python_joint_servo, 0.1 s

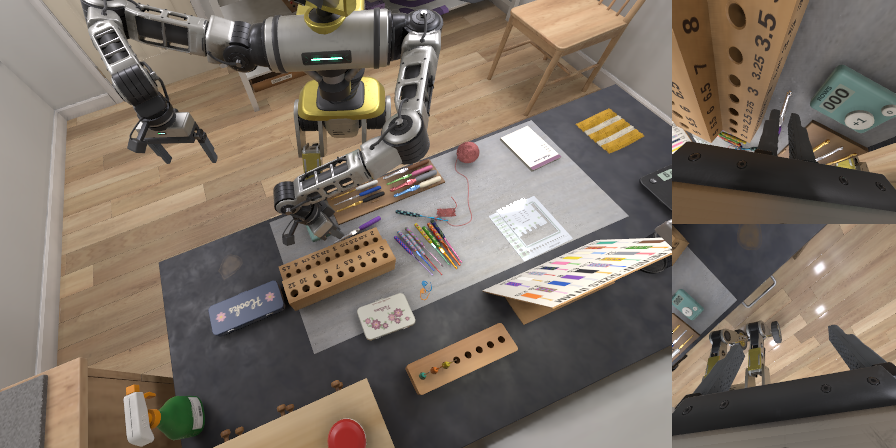R joints -7 112 19 123 -66 88 -143, 323 -336 254, 0 0 -100, 0 -100 0, 110. L joints 86 -5 -109 71 88 -98 23, 418 13 43, -4 46 -89, -81 -53 -24, 13. Torso joints 348. Base. Camera 822 113 835, -47 -12 -87, -6 99 -10
right.servo_j([-0.121, 1.951, 0.339, 2.143, -1.143, 1.533, -2.489])
right.gripper.move(0.110)
left.servo_j([1.494, -0.088, -1.904, 1.240, 1.535, -1.713, 0.400])
left.gripper.move(0.013)
torso.move(0.348)
base.move(0.000, 0.000, 0.000)

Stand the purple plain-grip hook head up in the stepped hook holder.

right.servo_j([-0.121, 1.953, 0.340, 2.142, -1.142, 1.534, -2.489])
left.servo_j([1.487, -0.062, -1.942, 1.278, 1.530, -1.673, 0.411])
